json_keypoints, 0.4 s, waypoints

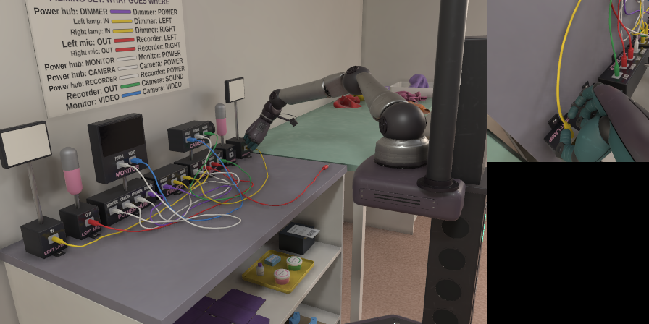R 718 -284 44, 61 -29 -74, -4 92 -39, 8, tips 17 30 107, 18 64 108, 6 43 74, -10 40 66, -22 39 60. Base. Camera -189 1163 519, 53 -80 -30, -84 -54 -5
{"arm": {"points": [644.9, -249.3, 132.8, 718.3, -296.7, 49.4, 717.1, -271.1, 38.4], "thumb": [17.3, 30.5, 106.7], "index": [17.7, 63.8, 107.8], "middle": [6.1, 43.0, 74.4], "ring": [-9.8, 39.7, 66.5], "little": [-21.8, 39.2, 59.5]}, "base": [0.0, 0.0, 0.000]}

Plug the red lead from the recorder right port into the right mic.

{"arm": {"points": [566.3, -224.5, 185.6, 620.4, -295.5, 104.0, 632.6, -269.1, 94.7], "thumb": [17.3, 28.5, 106.7], "index": [17.7, 64.8, 107.8], "middle": [6.0, 43.2, 74.7], "little": [-21.6, 39.0, 59.7]}, "base": [0.1, 0.0, 0.001]}
